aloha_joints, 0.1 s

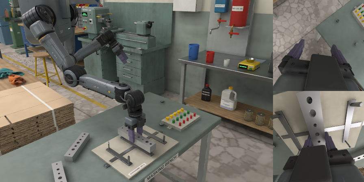R joints 29 10 20 56 18 -86 1, 543 -476 881, 0 0 -100, -66 -75 0, 42. L joints -9 -6 4 135 -45 -92 38, 429 202 1084, 57 0 -83, 0 -100 0, 94. Torso joints 577. Base. Camera 613 -1413 1526, -6 92 -39, 100 6 -2
[-0.162, -0.096, 0.074, 2.361, -0.784, -1.603, 0.667, 1.00, 0.500, 0.181, 0.356, 0.983, 0.317, -1.508, 0.014, 0.44, 0.577, 0.000, 0.000, 0.000]

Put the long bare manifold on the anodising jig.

[-0.161, -0.094, 0.071, 2.360, -0.785, -1.602, 0.671, 1.00, 0.513, 0.181, 0.367, 0.931, 0.306, -1.464, 0.014, 0.31, 0.577, 0.000, 0.000, 0.000]
